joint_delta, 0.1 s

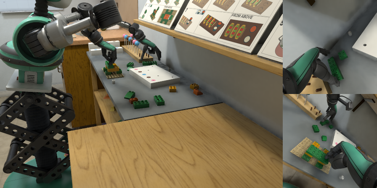R joints 124 18 -104 127 -114 83 -70, 395 47 899, 0 0 -100, 100 3 0, 0, tips 15 55 116, 25 50 125, 4 48 124, -10 43 56, -22 42 51. L joints 121 34 -124 77 94 -37 30, 688 165 863, -1 -1 -100, -96 27 1, 96, tips 15 12 123, 24 -106 124, 6 -106 125, -10 -41 66, -21 -39 60. Torso joints 176. Base. Camera 161 -1233 1267, 29 87 -40, 95 -32 -1

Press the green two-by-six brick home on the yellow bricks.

R493496491497490496505500t496489504i501503501m500504502r500499503l501499503 L498499501497502500497500t500500500i500500500m500500500r500500500l500500500 B500500500
